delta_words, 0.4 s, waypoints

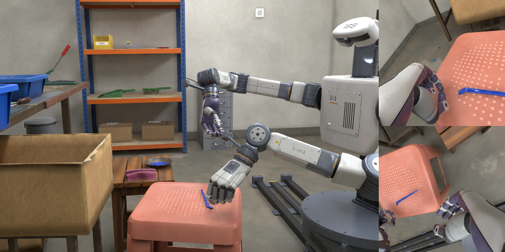R 93 267 1220, 33 42 -84, -30 89 33, 18, tips 15 30 124, 21 63 125, 4 63 126, -12 65 122, -28 66 109. L 77 423 930, -14 98 10, 75 4 66, 0, tips 18 -39 106, 19 -55 107, 7 -43 70, -10 -41 62, -21 -40 56. Camera 898, 0 20 98, 100 1 0

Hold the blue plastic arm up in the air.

R right 0t500499500i500500500r500500500l500500500 L left 9 up 7 away 13 tipaway 11 cw 4 tipleft 9 open 1t500502500i499498500m500500502r500500504l500500504
